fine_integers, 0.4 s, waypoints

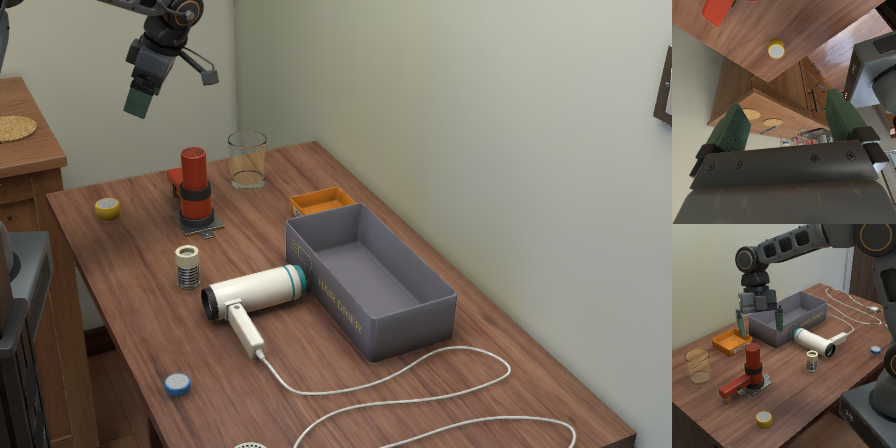R 352 -265 262, 6 37 -93, -99 17 1, 94. Base. Camera -1198 -422 919, 85 -11 -51, -11 -99 3
35167,-26502,26166,-18191,21648,3616,9400,0,0,0

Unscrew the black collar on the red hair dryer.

33472,-29267,24971,-11295,24220,2970,9400,-4,0,3
